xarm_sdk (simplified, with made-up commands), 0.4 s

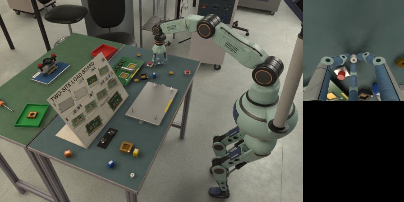R 581 -302 19, 0 0 -100, -41 91 0, 20, tips 0 -17 147, 16 9 147, -16 9 147. Base. Camera 338 1099 987, 15 -71 -68, -98 -21 1
arm.set_servo_cartesian([580.7, -302.5, 18.9, -180.0, 0.0, -156.0])
arm.set_gripper_position(119)
arm.move_thumb(0.0, -17.4, 146.6)
arm.move_index(16.1, 8.9, 146.6)
arm.move_middle(-15.5, 8.9, 146.8)
base.move(0.0, 0.0, 0.0)

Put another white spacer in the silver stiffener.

arm.set_servo_cartesian([580.6, -302.4, 16.0, -179.9, 0.0, -156.0])
arm.set_gripper_position(0)
arm.move_thumb(0.0, -11.3, 146.6)
arm.move_index(10.2, 6.5, 146.7)
arm.move_middle(-9.5, 5.3, 146.8)
